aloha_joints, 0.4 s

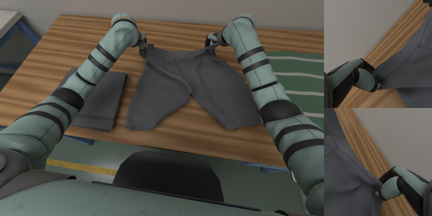R joints 59 22 -19 71 55 -82 30, 676 -123 847, 4 2 -100, 93 37 5, 0, tips 13 37 102, 14 50 104, 3 50 104. L joints 51 31 -25 93 54 -100 68, 622 171 864, 4 0 -100, -100 0 -4, 0, tips 13 -37 102, 15 -50 105, 3 -48 104. Torso joints 203. Base. Head 8 55. Camera 153 11 1301, 41 8 -91, 14 -99 -2
[0.897, 0.544, -0.435, 1.628, 0.935, -1.745, 1.185, 0.00, 0.013, -0.037, 0.102, 0.015, -0.050, 0.105, 0.003, -0.048, 0.104, 1.021, 0.376, -0.340, 1.237, 0.959, -1.432, 0.527, 0.00, 0.013, 0.037, 0.102, 0.014, 0.050, 0.104, 0.003, 0.050, 0.104, 0.203, 0.000, 0.000, 0.000, 0.140, 0.962]

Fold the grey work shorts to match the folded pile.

[0.926, 0.547, -0.410, 1.670, 0.969, -1.812, 1.218, 0.00, 0.017, -0.060, 0.089, 0.017, -0.031, 0.095, 0.004, -0.040, 0.100, 0.982, 0.399, -0.308, 1.432, 0.949, -1.598, 0.730, 0.00, 0.017, 0.059, 0.089, 0.016, 0.032, 0.096, 0.004, 0.042, 0.101, 0.203, 0.000, 0.000, 0.000, 0.141, 0.961]
